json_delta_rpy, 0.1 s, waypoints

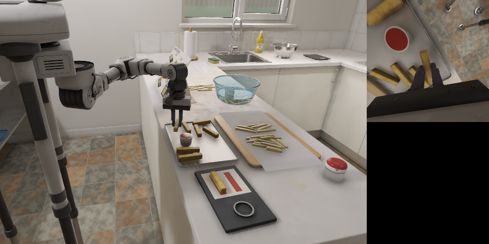R 602 -65 52, 1 0 -100, -85 52 -1, 17. Base. Camera 218 -952 542, 38 81 -45, 91 -41 3

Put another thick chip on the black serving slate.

{"arm": {"position": {"x": -6.8, "y": -35.4, "z": 33.0}, "rotation": {"roll": -0.1, "pitch": 0.5, "yaw": -1.0}, "grip": 0.14}, "base": {"forward": 0.0, "left": -0.5, "turn_left": 0.0}}
